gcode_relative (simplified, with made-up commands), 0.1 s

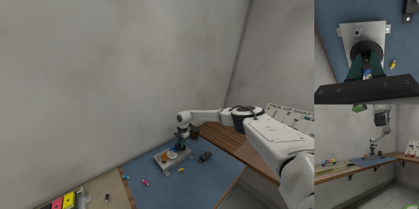R 678 -473 973, 0 0 -100, -96 28 0, 21. Base. Camera 493 117 1527, 51 -78 -37, -84 -55 0

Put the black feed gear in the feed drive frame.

G91 G1 X0.1 Y-0.1 Z-2.2 A0.0 B0.0 C0.0 S0.5
